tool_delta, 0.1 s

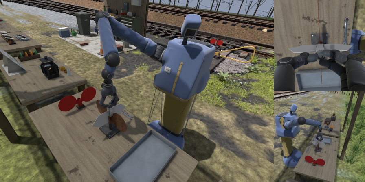R -157 691 798, 0 100 0, 76 0 65, 6, tips 0 -16 158, 15 16 160, -15 10 160. Base. Camera 945, 4 56 83, 100 -6 0

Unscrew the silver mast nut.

R500500500500500449494t500505497i500496498m500496498 B500500500
